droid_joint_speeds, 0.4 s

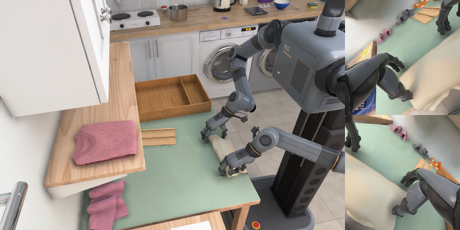R joints 17 51 -76 126 -10 -73 87, 381 -76 846, 0 2 -100, 100 5 0, 72, tips 17 2 124, 28 91 124, 6 91 125, -13 40 67. L joints -22 30 -43 128 -20 -65 50, 363 124 847, 0 -3 -100, -100 1 0, 72, tips 17 -3 124, 28 -91 125, 6 -91 125, -13 -40 67. Torso joints 738. Base. Camera 681 720 1699, -9 -76 -64, -99 16 -5

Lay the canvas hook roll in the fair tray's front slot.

[0.02, 0.00, -0.05, -0.05, -0.03, 0.04, 0.05, 0.25, 0.000, 0.000, 0.000, 0.000, 0.000, 0.000, 0.000, 0.000, 0.000, 0.000, 0.000, 0.000, 0.00, -0.02, -0.02, -0.06, -0.05, 0.02, 0.02, 0.25, 0.000, 0.000, 0.000, 0.000, 0.000, 0.000, 0.000, 0.000, 0.000, 0.000, 0.000, 0.000, -0.002, 0.000, 0.000, 0.000]
